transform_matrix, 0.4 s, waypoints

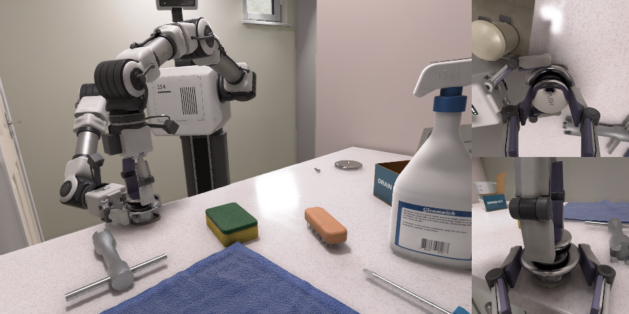R 722 161 25, 31 95 0, 95 -31 0, 71. L 721 161 57, 0 0 -100, 53 85 0, 48. Camera 1187 478 262, -94 -23 -26, -22 97 -6
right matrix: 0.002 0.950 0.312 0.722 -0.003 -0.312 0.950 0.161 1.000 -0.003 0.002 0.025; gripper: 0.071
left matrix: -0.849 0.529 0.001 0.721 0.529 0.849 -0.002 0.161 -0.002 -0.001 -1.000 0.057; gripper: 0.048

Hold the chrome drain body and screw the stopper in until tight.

right matrix: 0.001 0.950 0.311 0.721 -0.006 -0.311 0.950 0.161 1.000 -0.003 0.005 0.025; gripper: 0.061
left matrix: -0.110 0.994 -0.001 0.721 0.994 0.110 0.000 0.161 0.000 -0.001 -1.000 0.057; gripper: 0.044
